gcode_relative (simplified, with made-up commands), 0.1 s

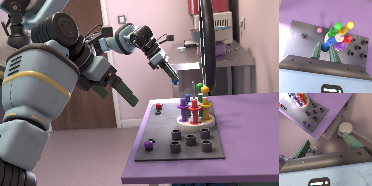R 429 -153 278, 39 47 -79, 77 -64 0, 110. L 512 404 185, 56 2 -83, 3 -100 0, 27. Camera 641 -867 482, -21 94 -26, 98 19 -11

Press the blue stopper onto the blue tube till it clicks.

T2 G91 G1 X3.0 Y-5.6 Z1.3 A-0.3 B-0.2 C-0.3 S18.5
